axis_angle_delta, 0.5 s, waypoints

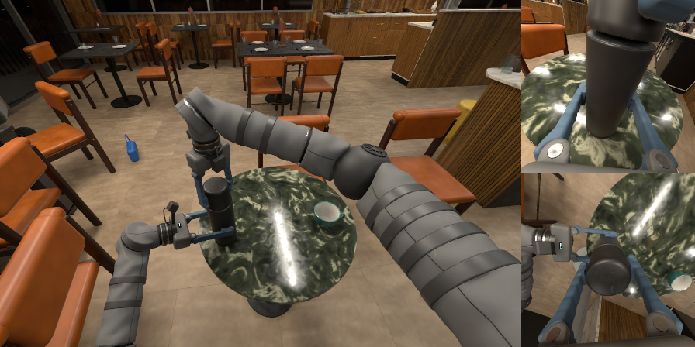R 503 157 232, 0 0 -100, 78 -63 0, 75. L 505 153 98, 49 -83 -26, -86 -51 0, 75. Camera 103 5 683, 74 5 -67, 7 -100 0

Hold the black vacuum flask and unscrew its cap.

right position: -0.2 0.0 0.4; rotation: 0.00 0.00 1.00 68.4; gripper: 6.6
left rotation: 0.00 -0.01 -1.00 3.4; gripper: 6.6
